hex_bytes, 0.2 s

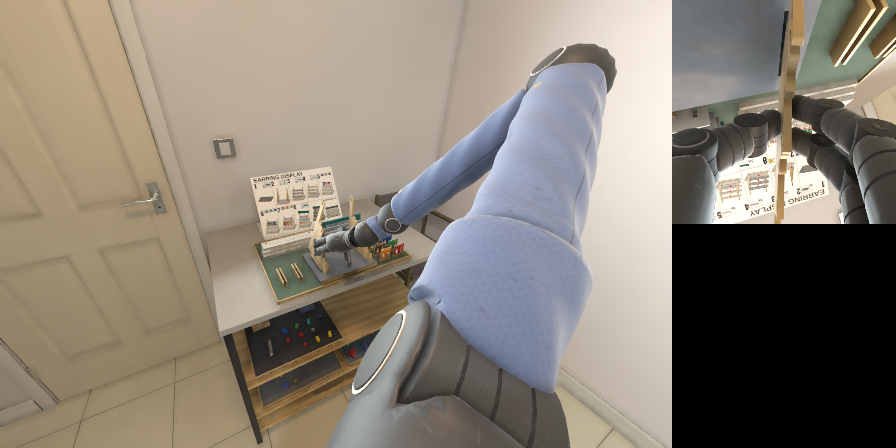R -53 547 805, -55 60 59, -83 -30 -47, 0, tips 0 -11 176, 15 11 177, -15 11 178. Base. Head -62 28. Camera 654, 0 48 88, 100 0 0

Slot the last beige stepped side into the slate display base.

800800800800800800FFF800800800800800800800800800800800800800800
